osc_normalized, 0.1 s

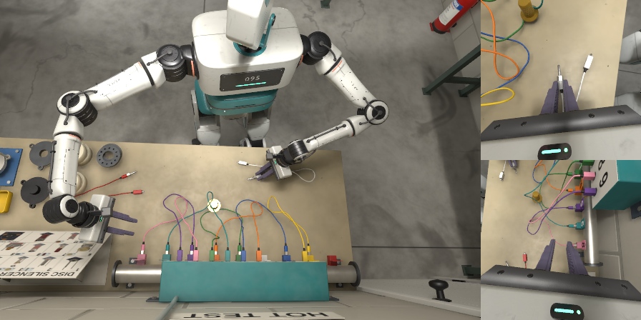R 509 -454 221, 15 40 -90, 94 -33 1, 30. L 361 45 17, 5 -42 -91, -99 -13 0, 13. Base. Camera 654 -210 1214, -30 15 -94, 19 98 9

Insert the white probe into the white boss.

[0.000, 0.000, 0.000, 0.000, 0.000, 0.000, 0.54, 0.009, -0.001, 0.100, -0.001, 0.001, 0.013, 0.85, 0.000, 0.000, 0.000]
